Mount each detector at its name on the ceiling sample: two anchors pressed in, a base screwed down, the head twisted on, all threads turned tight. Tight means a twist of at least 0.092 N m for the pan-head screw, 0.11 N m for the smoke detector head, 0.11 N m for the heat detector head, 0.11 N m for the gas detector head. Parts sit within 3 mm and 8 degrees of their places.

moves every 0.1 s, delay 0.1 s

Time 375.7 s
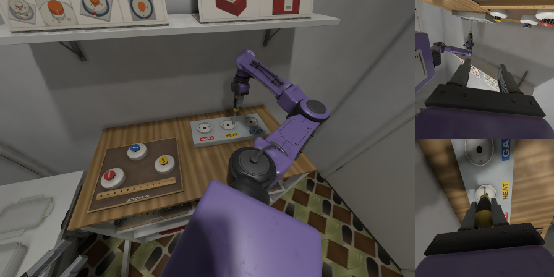C549 R540611411500600500523500403030e579570337 L416611255545506589411500545060e415579131 E438549

R500503499500523500500
R500503498500546500500
R499503498500564500500e502489497
R499503498499570500500
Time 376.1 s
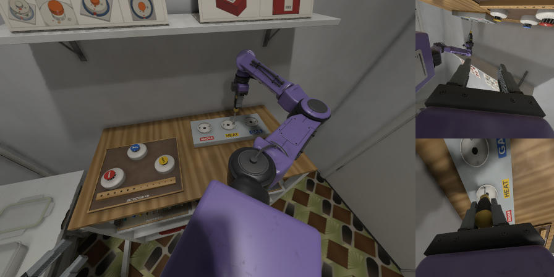C549 R540611410500600501502501400030e579569337 L416611255545506589411500545060e415579131 E438549

R499503499499571501500
R499503499499572501500
R498503499499572501500
R497503499499572500500
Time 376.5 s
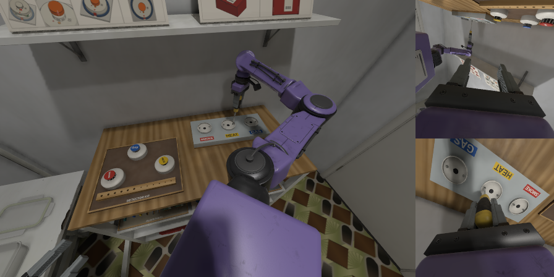C549 R539611410500600501430500429030e579564336 L416612255545506589411500545060e415579131 E438549

R497503500499572500500
R497503500499572500500
R497503501499572500500
R497503501499572500500
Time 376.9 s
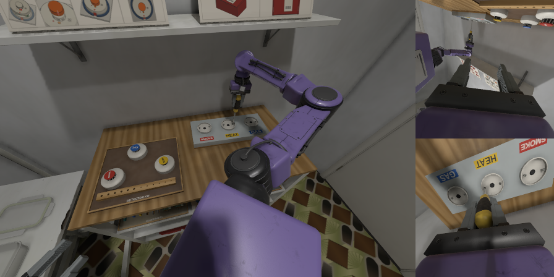C549 R539611409500600501400500504030e579557335 L416612255545506589411500545060e415579131 E438549

R497503502499571500500
R498503502499571501500e492482500
R498503502500572501500
R499503502500568500500
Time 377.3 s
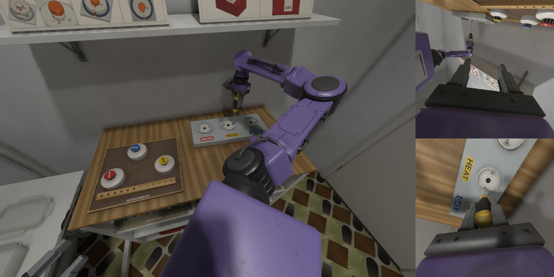C549 R538611410500600500434500575030e576550335 L416612255545506589411500545060e415579131 E438549

R499503502500549500500
R499503502499527500500
hold
hold
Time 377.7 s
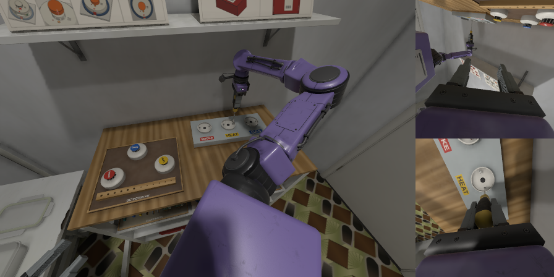C549 R538611410500600501490499600030e574545335 L416611255545506589411500545060e415579131 E438549

hold
hold
R500500500500494500500
R500498500500486500500
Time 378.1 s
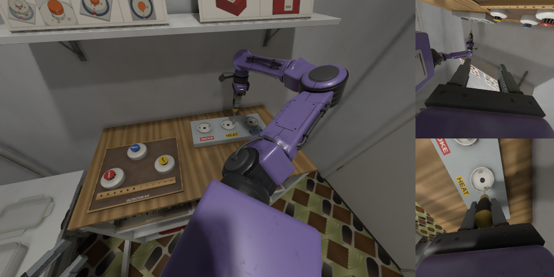C549 R538611410500600500493500600030e573544335 L416611255545506589411500545060e415579131 E438549

R500497499500470500500
R501497498500456500500
R501498498500446500500e510520500
R501499498500441500500
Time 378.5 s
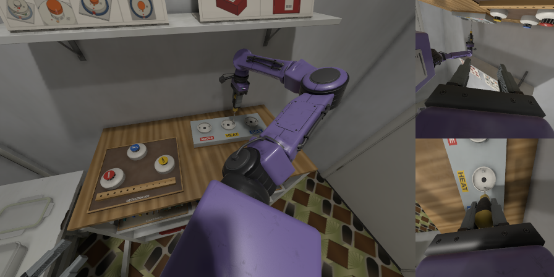C549 R538610410500600500466500594030e574546334 L416611255545506589411501545060e415579130 E438549

R501500499500440500500
R501501499500440500500
R502500499500440500500
R502499499500440500500
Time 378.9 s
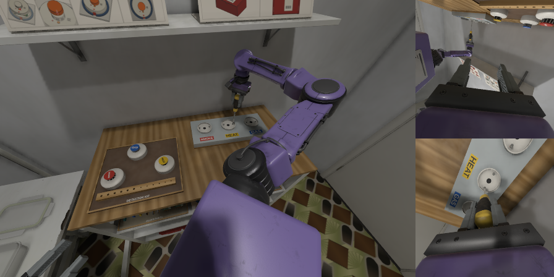C549 R538610409500600500414500551030e577554335 L416611255545506589411500545060e415579131 E438549

R502499499500440500500
R502500500500443500500
R501502500500459499500
R501504500500480499500
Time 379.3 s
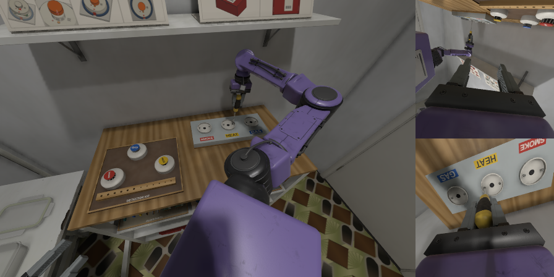C549 R539610409500600500401500485030e579559335 L416611255545506589411500545060e415579131 E438549

R500504499500507500500
R499503499500527500500
R499503500500540500500
R498503501499542500500
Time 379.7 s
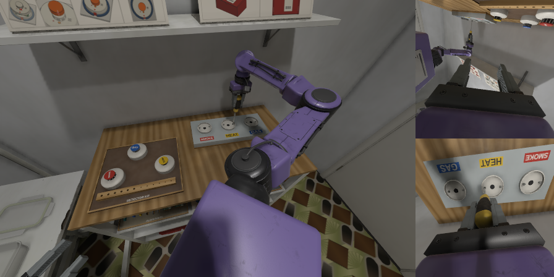C549 R539611409500600501403500478030e579559336 L416611255545506589411500545060e415579131 E438549

R499502501499531500500
R499502500500517500500
hold
hold
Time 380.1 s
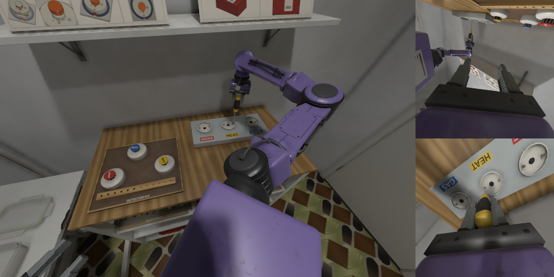C549 R539611409500600500401500515030e578556335 L416611255545506589411500545060e415579131 E438549

hold
R500502501499514500500e499501501
R499502501500526500500
R499502500500526500500
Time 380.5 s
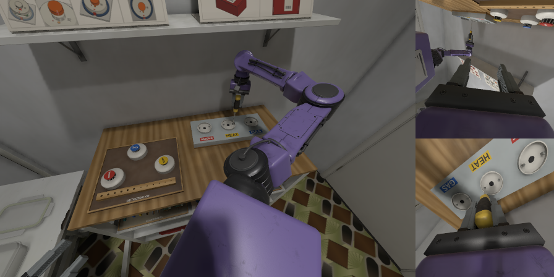C549 R538611409500600500402500519030e578556335 L416611255545506589411500545060e415579131 E438549

hold
hold
hold
hold
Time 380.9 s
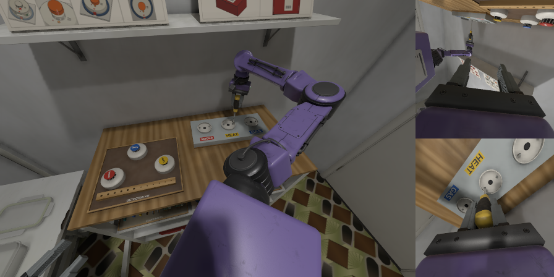C549 R538611409500600501408500539030e578555335 L416611255545506589411500545060e415579131 E438549

R500501501499496500500
R501499501499492500500
R501492500499491500500
R499485499500494500500
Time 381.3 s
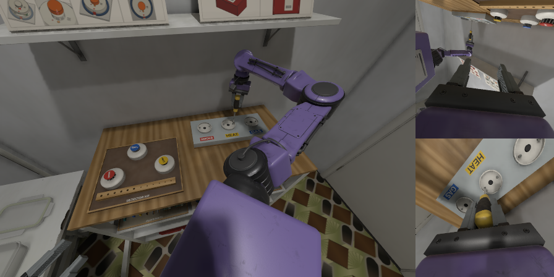C549 R538611409500600500406500534030e578555335 L416611255545506589411500545060e415579131 E438549

R493484496500493500500
R485489492500489500500
R480495489500485500500
R477498488500484500500
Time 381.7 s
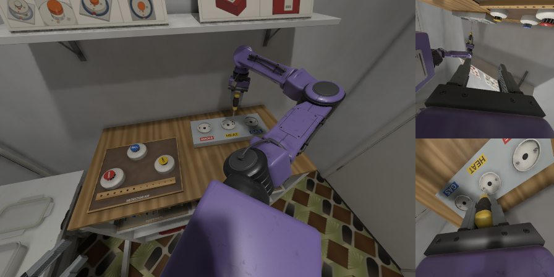C549 R536606408500600500403500525030e577555335 L416611255545506589411500545060e414579131 E438549

R477498489500484500500
R479498489500482501500
R486498492500467501500
R494499496500451500500
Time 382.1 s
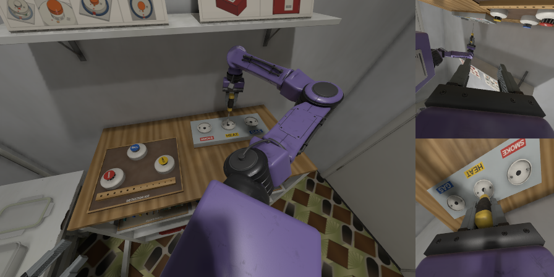C549 R528606404500600500400500505030e577555336 L416611255545506589411500545060e415579131 E438549

R500500499500438500500
R502500501500433500500
R502501501500432500500
R501500502500432500500
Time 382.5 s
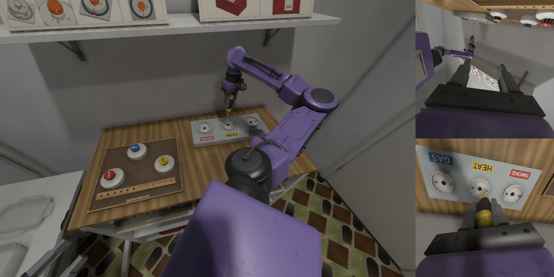C549 R528606403499600500420500440030e578560336 L416611255545506589411500545060e415579131 E438549

R501500502500432499500
R500500502500431499500
R500500502500431500500
R500500502500431500500
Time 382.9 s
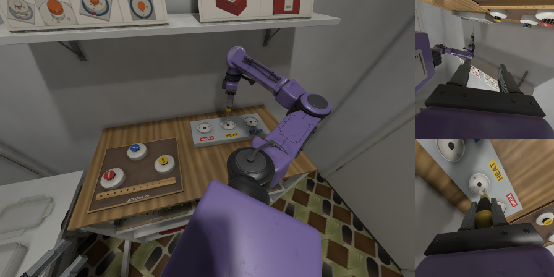C549 R528606404500600500487500401030e577566338 L416611255545506589411500545060e415579131 E438549

R500500502500432500500
R499500502501432500500
R499500501501432500500
R498500501500431500500
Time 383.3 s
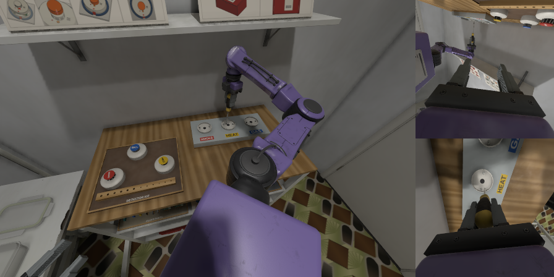C549 R528606405500600500561500421030e577571339 L416611255545506589411500545060e415579131 E438549

R498500501500431500500
R498500501500431500500
R498500500500431500500
R498500499500435500500e495517503
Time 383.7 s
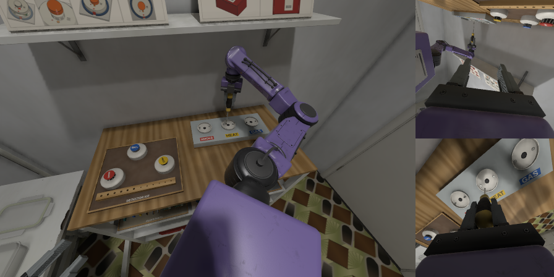C549 R527606405500600500599500489030e575575340 L416611255545506589411500545060e415579131 E438549

R498500499500453500500
hold
hold
hold
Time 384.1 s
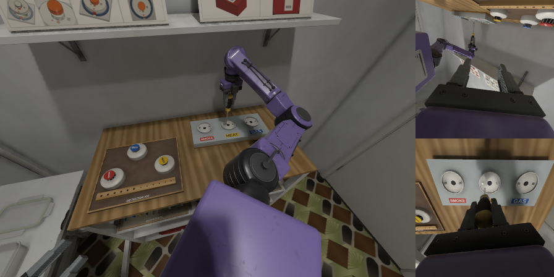C549 R527607405500600500592500539030e574580341 L416611255545506589411500545060e415579131 E438549

R500499500500500500500
hold
R497500503
R491501508
R488503510
R491504508
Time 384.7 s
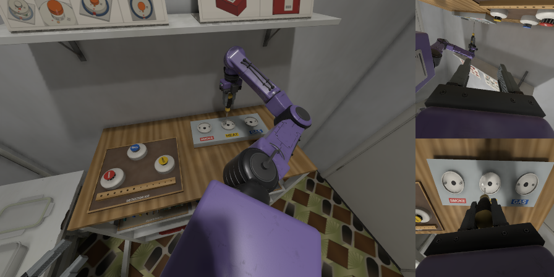C549 R526607406500600500592500539030e573579342 L416611255545506589411500545060e414579131 E438549

R496506504
R499506501
R501505499500511500500
R502504499500532500500
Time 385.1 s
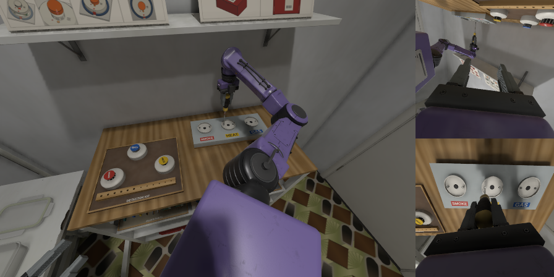C549 R524608408500600500592500539030e571579344 L416611255545506589411501545060e415579131 E438549

R502503500500552500500
R502503500499564500500
R502503500499567500500
R502503499499568500500
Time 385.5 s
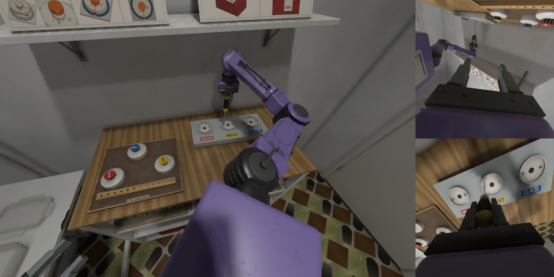C549 R524609408500600501600500493030e572578344 L416611255545506589411500545060e415579131 E438549

R502503499500568500500
R502503499499568501500
R502503499499568501500
R501503499499568500500
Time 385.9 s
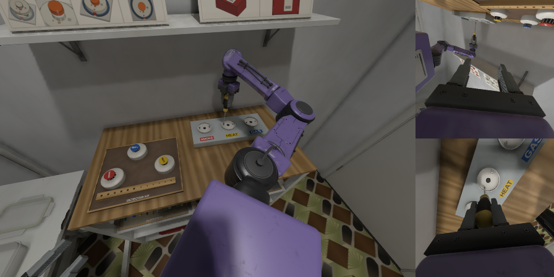C549 R525609408500600501566501425030e573574343 L416611255545506589411500545060e414579131 E438549

R500503498499569500500
R500503498499569500500
R500503498499568500500
R499503498499568500500
